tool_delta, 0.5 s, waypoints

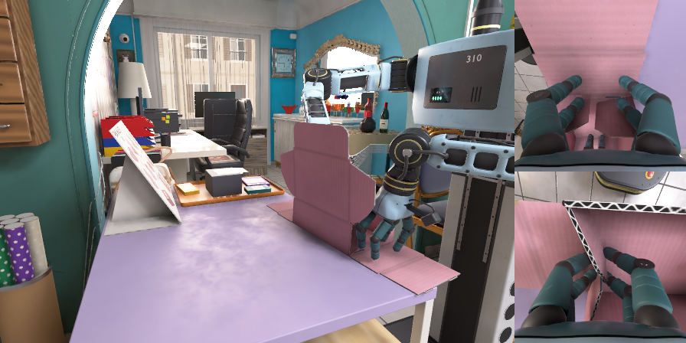R 168 312 781, 0 100 0, 53 0 -85, 0, tips 18 -4 131, 19 11 131, -19 4 130, -19 -11 130. L 263 301 581, -10 98 18, -88 0 -47, 49, tips 19 33 131, 19 -33 131, -19 -33 131, -19 33 131. Base. Camera 1130, 0 23 97, 100 1 0

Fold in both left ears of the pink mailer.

R499498510500500500500t500507497i500487495m500492496r500509497 L499503502500500500501t500500500i500500500m500500500r500500500 B500500500
